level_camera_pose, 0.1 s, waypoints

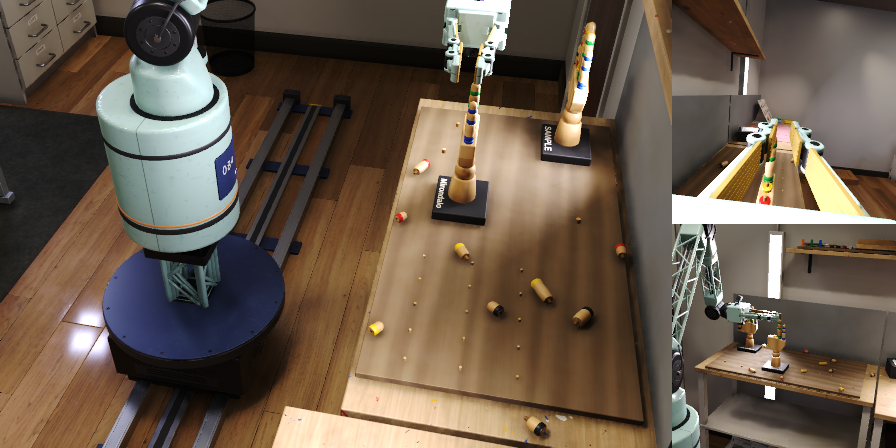R 224 617 1164, -22 -1 -98, -98 1 22, 26. Base. Camera 917, 0 64 77, 100 0 0
R556654541478499402402501522026 B500500500

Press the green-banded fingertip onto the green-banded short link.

R556654541478501402402500522026
